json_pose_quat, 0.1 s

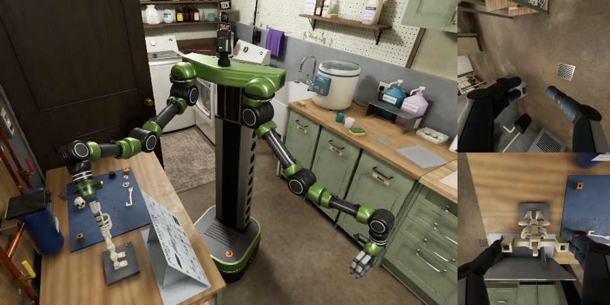R 791 -70 337, -1 0 -100, -41 -91 0, 95, tips 0 -57 145, 12 51 147, -12 59 146. L 329 834 102, 60 -17 -78, -65 46 -60, 40, tips 0 29 146, 12 -28 147, -12 -28 147. Base. Camera 1125 692 1069, -71 -43 -55, -52 85 2
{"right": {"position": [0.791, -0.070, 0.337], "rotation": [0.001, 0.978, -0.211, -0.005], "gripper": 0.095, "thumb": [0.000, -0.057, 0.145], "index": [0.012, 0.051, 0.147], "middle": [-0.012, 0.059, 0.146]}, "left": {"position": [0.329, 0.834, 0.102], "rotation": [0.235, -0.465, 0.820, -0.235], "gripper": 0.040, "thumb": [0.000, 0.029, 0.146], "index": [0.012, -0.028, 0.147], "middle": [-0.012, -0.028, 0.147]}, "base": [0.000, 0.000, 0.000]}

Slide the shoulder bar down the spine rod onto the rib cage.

{"right": {"position": [0.791, -0.069, 0.322], "gripper": 0.078, "thumb": [0.000, -0.042, 0.146], "index": [0.012, 0.044, 0.147], "middle": [-0.012, 0.040, 0.147]}, "left": {"thumb": [0.000, 0.028, 0.146], "middle": [-0.012, -0.027, 0.147]}}
